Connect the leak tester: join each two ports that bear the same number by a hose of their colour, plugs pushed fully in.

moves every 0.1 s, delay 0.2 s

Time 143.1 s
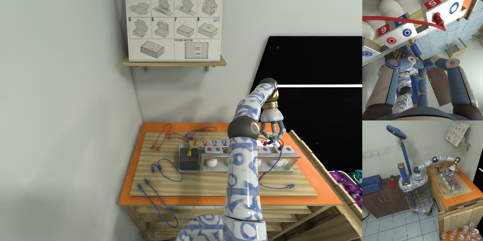C540 R607627368516579441559444442000t500495633i507504635m493503634e551583339 E500540

R500500500
hold
hold
hold
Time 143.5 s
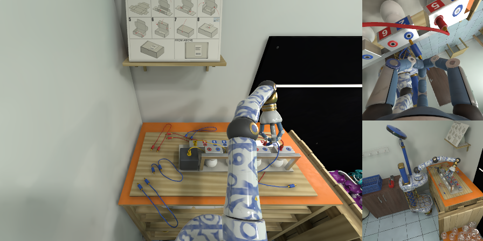C540 R607628368516579441560445442000t500495633i507504635m493503634e550583339 E500540

hold
hold
hold
hold
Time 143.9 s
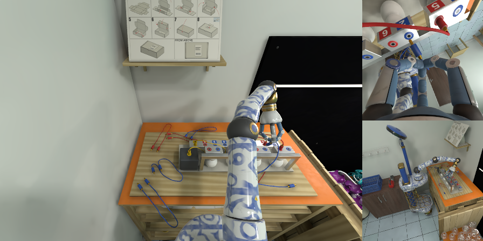C540 R607628368516579441560445442000t500495633i507504635m493503634e551583339 E500540

hold
hold
hold
R502501501
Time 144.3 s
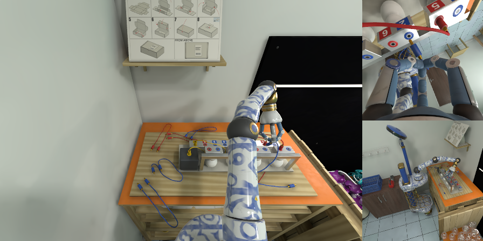C540 R607628368516579441560445442000t500495633i507504635m493503634e551583339 E500540

R504502503
R506505504
R506508504
R503509501
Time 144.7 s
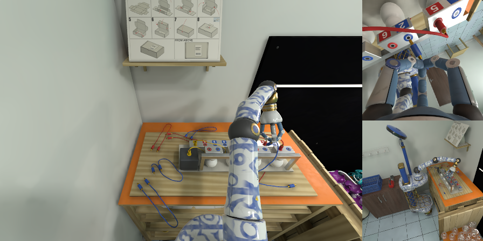C540 R609629370516579441560445442000t500495633i507504635m493503634e553585340 E500540

R499507497
R496503494
R495501493
R497500494
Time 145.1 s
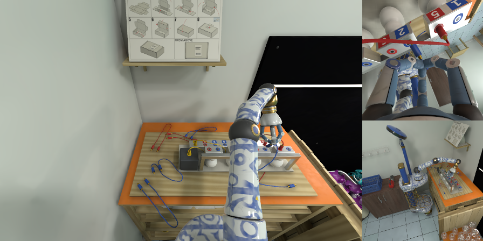C540 R609632369516579441560445442000t500495633i507504635m493503634e551585340 E500540

R498500496
R498500498
R498500499
R499501498
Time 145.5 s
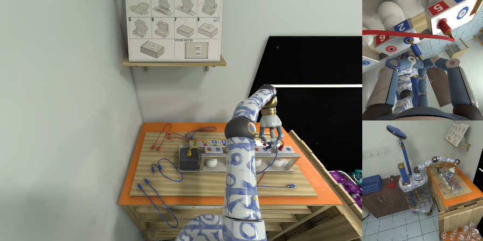C540 R607632367516579441560445442000t500495633i507504635m493503634e548583339 E500540

R500502498e495502501
R499503500501500500500
R499503503502500501500
R499500504505500501500
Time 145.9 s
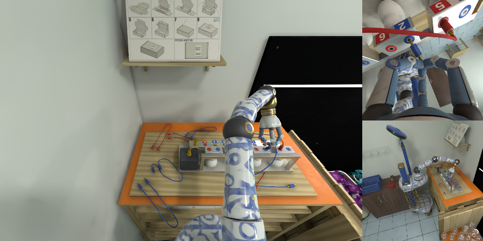C540 R607633366516580442560445441000t500495633i507504635m493503634e547583340 E500540

R499499505508499502500
R498499507510499503500
R498499508511500503500
R498500508512500503500
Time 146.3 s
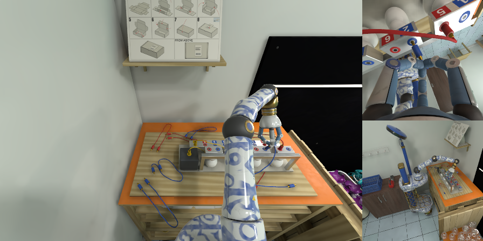C540 R607633369514586450562453437000t500495633i507504635m493503634e546579338 E500540

R498501507512500503500
R499501505508500502500
hold
hold
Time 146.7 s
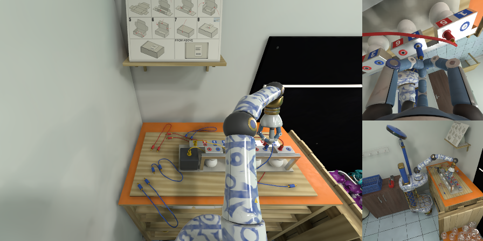C540 R606633372510593464563466430000t500495633i507504635m493503634e545573335 E500540

hold
hold
hold
hold
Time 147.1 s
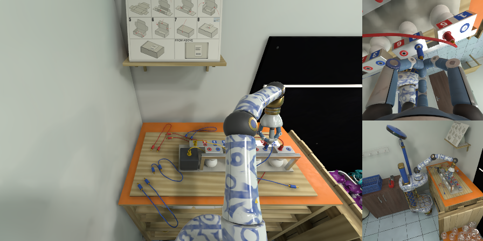C540 R606633372510593464563466430000t500495633i507504635m493503634e545573335 E500540

hold
hold
hold
hold
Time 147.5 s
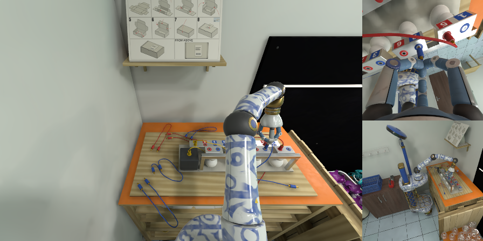C540 R606633372510593464563466430000t500495633i507504635m493503634e545573335 E500540

hold
hold
hold
hold
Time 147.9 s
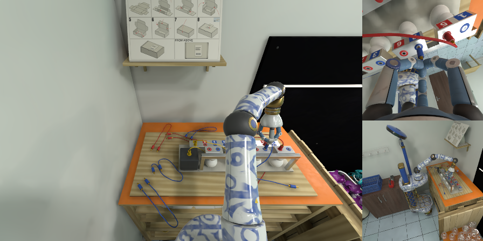C540 R606633372510593464563466430000t500495633i507504635m493503634e545573335 E500540

R500502500
R500505500
R500509500
R501513499
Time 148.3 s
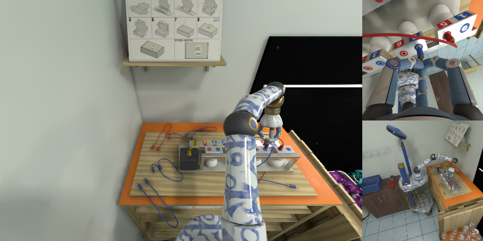C540 R606633372510593464563466430000t500495633i507504635m493503634e545573335 E500540

R501513498
R500512498
R500513499
R500513500
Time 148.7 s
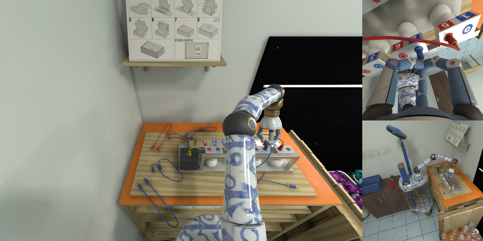C540 R606636372510593464563466430000t500496633i507505634m493504633e544573335 E500540

hold
R500513501i488491491
hold
R500510500
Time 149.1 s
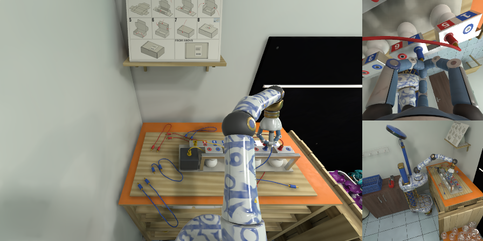C540 R606637371510593464563466430000t500496632i507506634m493505633e544574336 E500540

R500511500
R500512500
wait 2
R501503500
R500505500
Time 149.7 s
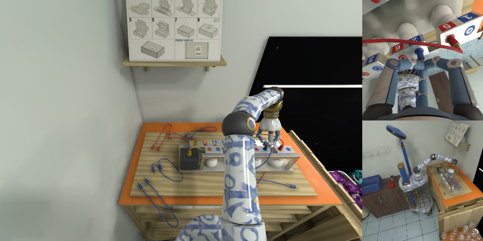C540 R606637372511593465563466430000t500497632i507506633m493505633e544574336 E500540

R500505499t500502498i492494494m507495495
R500501499t500493500i501499497m499500498
R500501500t500487501i507503499m493504500
R499501500t500486502i509504500m492505501
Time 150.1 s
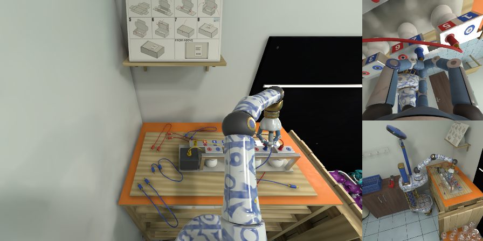C540 R606637371510593464563466430000t500495631i507505633m492504632e544573335 E500540

R499500501t500487503i507503501m492506502
R500496501t500496501m495504501
R499485501500499500500m499501500
R498474502500495501500t500502500
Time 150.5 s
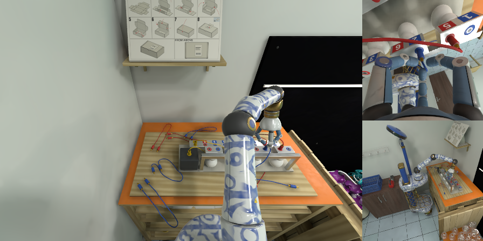C540 R606636371510593464563466430021t500480633i515508633m484510633e544573335 E500540

R502471498499482505500
R507473493498470509500
R510480489497463510500
R511488488497461510500
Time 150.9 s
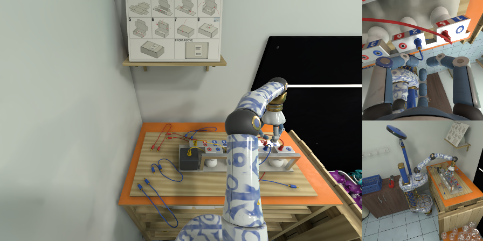C540 R607625370512593466581471449020t500482633i516509633m484510633e545568331 E500540

R510493488496461510500
R510496488496461509500
R510498489496461509500
R510499488495461508500
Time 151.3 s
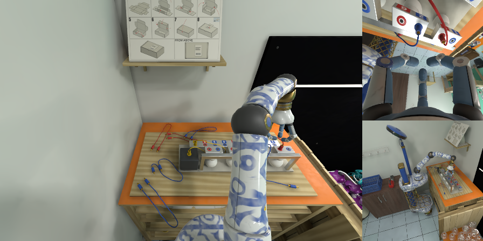C540 R612621365518594470598483506020t500482633i516509633m484509633e546559324 E500540

R511500488494461508500
R511500488494460507500e501488486
R511499489494460507500e501488486
R510499489493461507500
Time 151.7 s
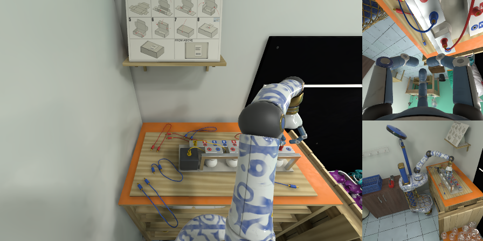C540 R617621360523594475579497561020t500482633i516509633m484509633e547553317 E500540

R510500488492461506500
R511501488492460505500
R510501488491461505500
R510502489491461504500
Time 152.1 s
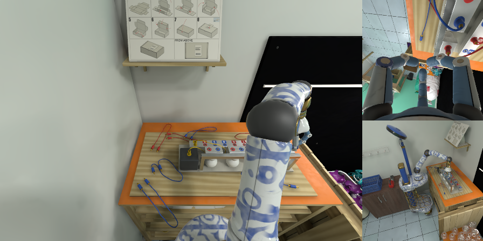C540 R621621356528594479530512595020t500482633i516509633m484509633e549548310 E500540

R511504489490461504500
R510505488489461504500
R510506488489461503500
R510507488489462503500
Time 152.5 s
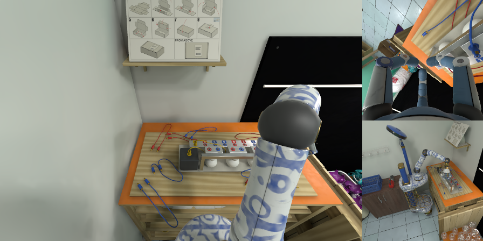C540 R626623351533593483471527592020t500482633i516509633m484509633e552544304 E500540

R510511488488462502500
R510517488488462502500
R508533490490468501500
R507550493492476501500
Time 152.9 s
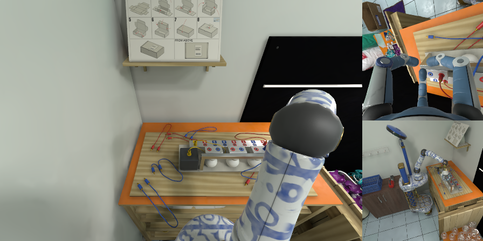C540 R631628346538592488426538555020t500482633i516509633m484509633e554542299 E500540

R505559495494482500500
R503560496496487500500
R501559496497490500500
R501557497497492500500
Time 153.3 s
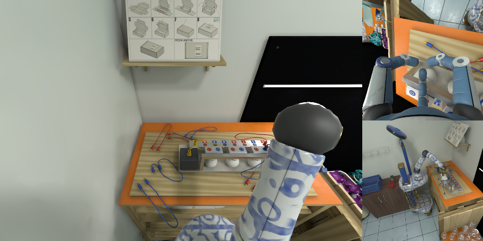C540 R633652343540591490413541527020t500482633i516509633m484509633e559547305 E500540

R501547498498495500500
R501536498499497500500
R500523499
R500513500
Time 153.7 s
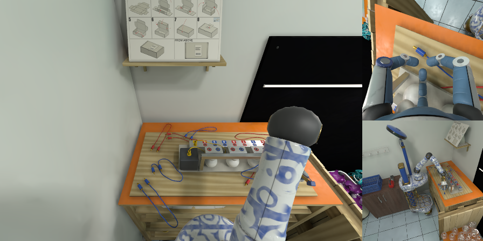C540 R634673342541591491411542517020t500482633i516509633m484509633e564556315 E500540

R500505500
hold
hold
hold
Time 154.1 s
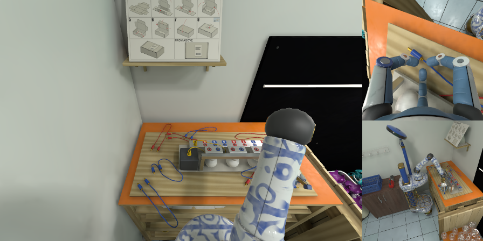C540 R634676342541591491411542517020t500482633i516509633m484509633e564558317 E500540

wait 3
R500501500
R500504501
R499505501501500499500
R499505501
R499505501
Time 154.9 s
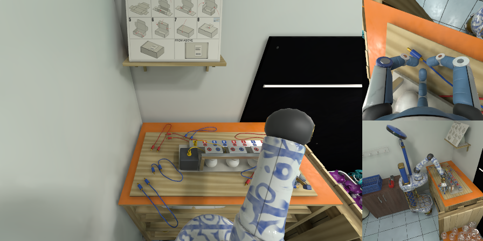C540 R634678342541591491411542518020t500482633i516509633m484509633e564559318 E500540

R500506500
R500505500
R500503500
R500503500
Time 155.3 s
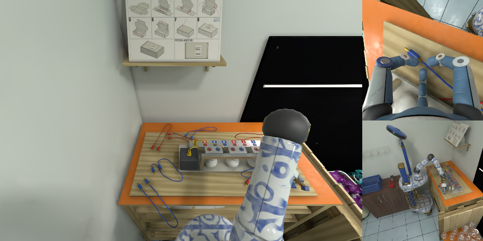C540 R634680342542591492411542518020t500482633i516509633m484509633e564560320 E500540

R500504500
R500503500
R500499500t500499500
hold
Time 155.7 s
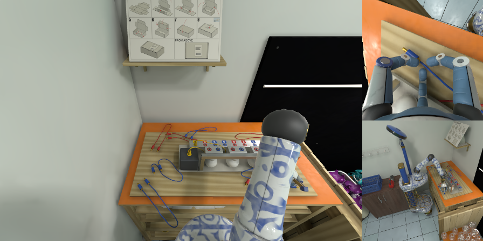C540 R634681343542590492411543518019t500483632i516508633m484509633e565561320 E500540

hold
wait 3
Rt500505500i496498500m504497500
Rt500502499i497499498m503498498
Rt500501500i498499500m502499500
